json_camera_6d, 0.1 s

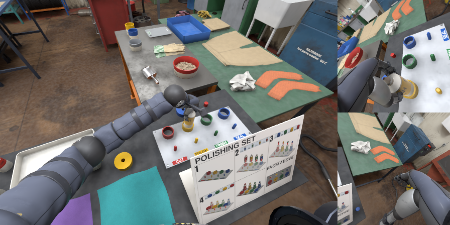R 532 -21 325, 0 62 78, 53 -67 53, 96, tips 15 -12 123, 21 106 124, 4 106 125, -13 107 122, -28 104 102. L 97 11 676, 1 62 78, -63 61 -48, 38, tips 16 -19 124, 24 -72 125, 7 -72 125, -10 -43 56, -22 -42 51. Base. Head -6 51. Camera 1503, 0 -62 -78
{"right": {"position": [0.532, -0.021, 0.325], "rotation": [-0.849, -0.411, 0.331, 0.528, -0.665, 0.528], "gripper": 0.096, "thumb": [0.015, -0.012, 0.123], "index": [0.021, 0.106, 0.124], "middle": [0.004, 0.106, 0.125], "ring": [-0.013, 0.107, 0.122], "little": [-0.028, 0.104, 0.102]}, "left": {"position": [0.097, 0.011, 0.676], "rotation": [0.779, 0.486, -0.396, -0.627, 0.611, -0.483], "gripper": 0.038, "thumb": [0.016, -0.019, 0.124], "index": [0.024, -0.072, 0.125], "middle": [0.007, -0.072, 0.125], "ring": [-0.010, -0.043, 0.056], "little": [-0.022, -0.042, 0.051]}, "base": [0.000, 0.000, 0.000], "head": [-0.100, 0.898]}

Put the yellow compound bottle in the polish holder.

{"right": {"position": [0.532, -0.021, 0.325], "rotation": [-0.849, -0.411, 0.331, 0.528, -0.666, 0.527], "gripper": 0.096, "thumb": [0.015, -0.012, 0.123], "index": [0.021, 0.106, 0.124], "middle": [0.004, 0.106, 0.125], "ring": [-0.013, 0.107, 0.122], "little": [-0.028, 0.104, 0.102]}, "left": {"position": [0.097, 0.014, 0.680], "rotation": [0.779, 0.486, -0.396, -0.627, 0.611, -0.483], "gripper": 0.023, "thumb": [0.017, -0.040, 0.120], "index": [0.023, -0.061, 0.123], "middle": [0.006, -0.061, 0.122], "ring": [-0.010, -0.042, 0.056], "little": [-0.021, -0.041, 0.051]}, "base": [0.000, 0.000, -0.001], "head": [-0.100, 0.898]}
